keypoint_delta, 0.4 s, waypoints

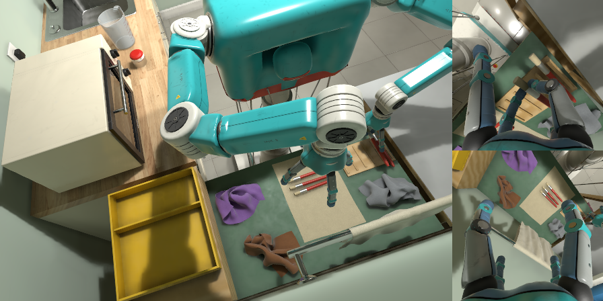R 121 565 233, 0 100 0, 97 0 25, 126, tips 0 -73 123, 72 0 123, 0 72 123, -72 0 123. L 428 961 547, 1 100 -1, 96 -1 28, 8, tips 0 10 122, 81 0 120, 0 -12 122, -84 0 118. Base. Camera 1773, -12 88 46, 99 14 0

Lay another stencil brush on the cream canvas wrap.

R500500500 L372494455487501506511501494t500480486i504500497m500529478r499500500 B500500500
